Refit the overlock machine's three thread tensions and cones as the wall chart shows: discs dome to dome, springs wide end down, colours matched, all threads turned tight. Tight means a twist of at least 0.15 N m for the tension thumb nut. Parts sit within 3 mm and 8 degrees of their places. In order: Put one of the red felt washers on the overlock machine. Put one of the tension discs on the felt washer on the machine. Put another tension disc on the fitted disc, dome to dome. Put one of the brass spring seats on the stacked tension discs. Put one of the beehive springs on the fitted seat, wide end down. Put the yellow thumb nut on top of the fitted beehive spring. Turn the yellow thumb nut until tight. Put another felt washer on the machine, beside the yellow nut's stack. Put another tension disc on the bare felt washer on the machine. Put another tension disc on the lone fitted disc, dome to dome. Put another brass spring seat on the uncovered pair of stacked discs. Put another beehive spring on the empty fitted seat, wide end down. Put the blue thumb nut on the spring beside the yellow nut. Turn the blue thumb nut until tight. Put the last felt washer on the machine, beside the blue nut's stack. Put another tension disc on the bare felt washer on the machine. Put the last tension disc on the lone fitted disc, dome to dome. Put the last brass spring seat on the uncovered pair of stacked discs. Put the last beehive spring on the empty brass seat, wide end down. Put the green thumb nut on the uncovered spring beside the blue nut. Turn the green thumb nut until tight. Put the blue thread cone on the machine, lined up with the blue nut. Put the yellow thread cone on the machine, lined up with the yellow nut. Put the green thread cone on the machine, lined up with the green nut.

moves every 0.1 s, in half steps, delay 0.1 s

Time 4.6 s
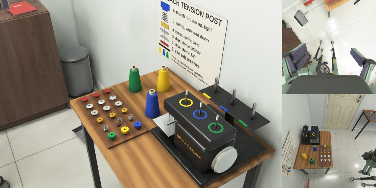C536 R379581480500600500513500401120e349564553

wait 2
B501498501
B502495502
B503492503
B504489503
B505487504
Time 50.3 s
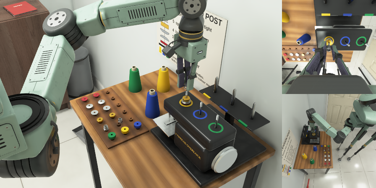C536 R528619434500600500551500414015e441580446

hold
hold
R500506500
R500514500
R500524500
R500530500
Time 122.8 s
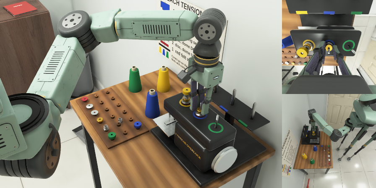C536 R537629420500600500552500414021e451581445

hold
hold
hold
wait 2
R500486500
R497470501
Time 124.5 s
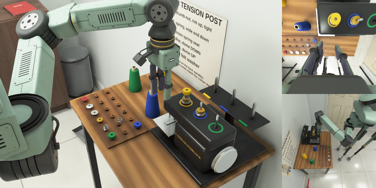C536 R509620428501600500552500414036e420581445

R415552523e404520478
R417552524e403504467
R419554524e410518467
R422556521e417538469
R424560522e422544467
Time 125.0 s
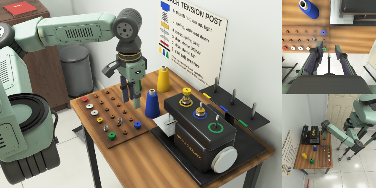C536 R487633434500600500552500414036e395588439

R426560522
R428564521
R438564518
R452556512
R468546509
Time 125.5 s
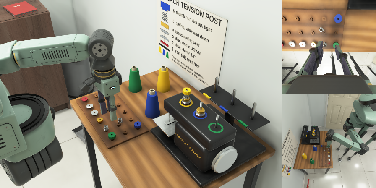C536 R465651440500600500552500414036e376601429

R482534505
R493522502
R499510502
hold
R500500500
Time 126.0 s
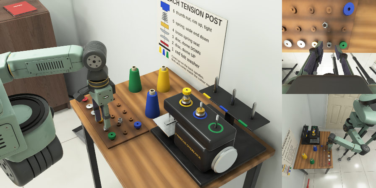C536 R461660441500600500552500414036e372606426

hold
R500502500
R500514500
R500528500
R500528500
R500522500
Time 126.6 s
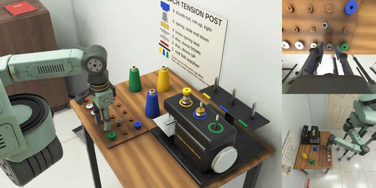C536 R461664441500600500552500414036e372607426

R500512500
R501506498500502500476
R500502500
hold
hold
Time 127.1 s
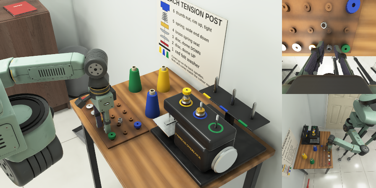C536 R461666441500600500551500414027e372609426

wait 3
R500500500500500500496
hold
hold
R500492500
R501482498
R504468499
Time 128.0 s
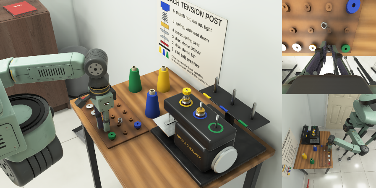C536 R461665441500600500551500414015e372608426

R511458497
R530446493
R549440486
R565436481
R574436478
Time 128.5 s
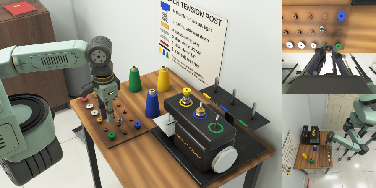C536 R465655440500600500551500414015e377601431

R579438477
R581442477
R581446477
R583446476
R583448476
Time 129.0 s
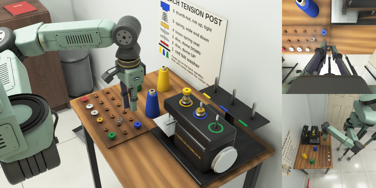C536 R488637434499600500551500414015e399589441

R583450476
R586452475
R588454474
R588458475e585462496
R590460474
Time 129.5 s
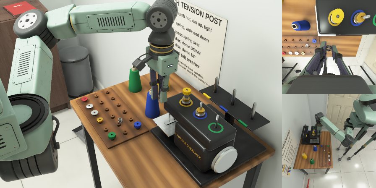C536 R508624428499600500551500414015e424579445

R588466474
R583476476
R571494481
R551510485
R528518492
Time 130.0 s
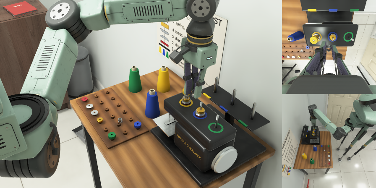C536 R531616421499600500551500414015e447572442

R511518497
R502512501
hold
hold
hold
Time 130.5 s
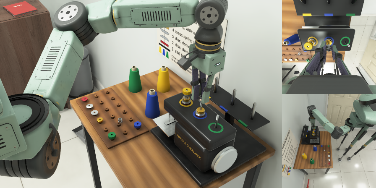C536 R537619419500600500551500414015e451574442

R500504500
R500512500
R500522500
R500528500
R500530500
R500528500
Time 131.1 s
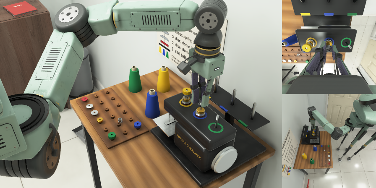C536 R537623419500600500551500414015e450576443

R500518500
R500508500500498500521
hold
hold
hold
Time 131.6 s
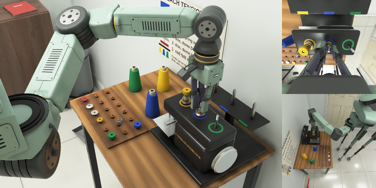C536 R537627419500600500552500414019e450578443

hold
hold
hold
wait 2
R500488500500484500500
R497472501500468500500
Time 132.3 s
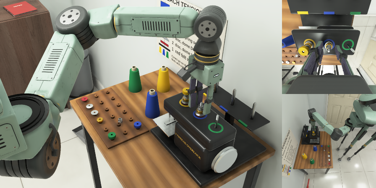C536 R537627419500600500552500414036e450578443

R487454506500462500500
R470444514500462500500e473488500
R442454530500462500500e445498508
R419474543500464500500
R407498548500462500500
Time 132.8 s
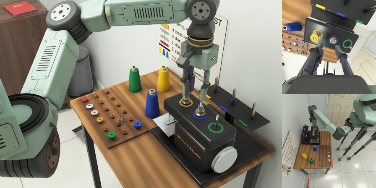C536 R530616423500600500576500436036e444573443

R405518547500462500500
R408540546499462502500
R412552545499462502500
R422566540499462502500
R430576536500462500500
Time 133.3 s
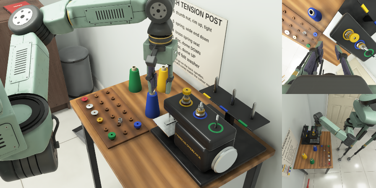C536 R506623435500600500594500466036e417577443

R440586529500464500500
R450590524499464502500e448530492
R465592518499464502500e464526495
R477588514500462500500
R487574508500462500500
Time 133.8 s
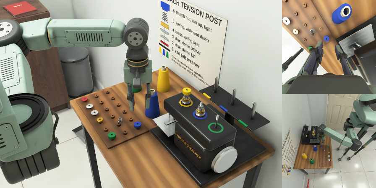C536 R492643442500600500600500497036e401586441

R493558502500464500500
R497540501500462500500
R499522502500464500500
R500510500502478501500
hold
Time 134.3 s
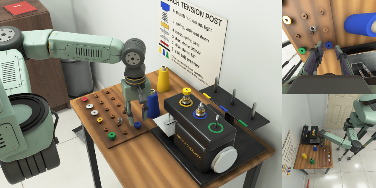C536 R489659444500600499595500532036e399590442

hold
hold
R500514500
R500528500
R500528500
